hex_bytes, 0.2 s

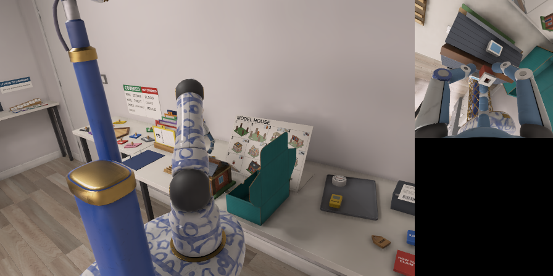R -76 570 1211, 8 99 -8, 75 -11 -65, 35, tips 0 -25 146, 23 12 146, -23 13 146. Base. Camera 1548, -4 38 92, 99 10 0

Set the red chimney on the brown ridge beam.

7F2801710800800800BD0800800800800800800800800800800800800
